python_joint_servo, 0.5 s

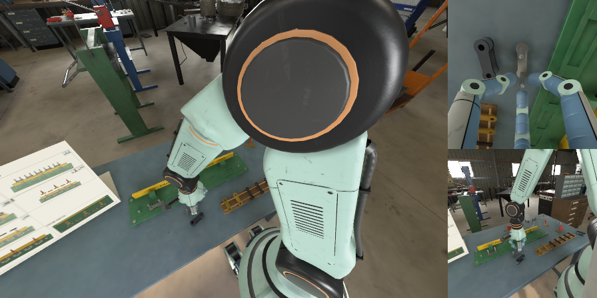R joints -32 12 134 -9 27 59, 270 181 44, 0 0 -100, 95 -32 0, 21, tips 0 -18 147, 16 9 147, -16 9 146. Torso joints 261. Base. Head -28 52. Camera 40 175 642, 54 -29 -79, -47 -88 0
arm.servo_j([-0.557, 0.207, 2.335, -0.164, 0.476, 1.023])
arm.gripper.move(0.021)
arm.move_thumb(0.000, -0.018, 0.147)
arm.move_index(0.016, 0.009, 0.147)
arm.move_middle(-0.016, 0.009, 0.146)
torso.move(0.261)
base.move(0.000, 0.000, 0.000)
head.move(-0.489, 0.907)

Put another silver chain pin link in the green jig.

arm.servo_j([-0.552, 0.262, 2.343, -0.188, 0.413, 1.047])
arm.move_middle(-0.016, 0.010, 0.147)
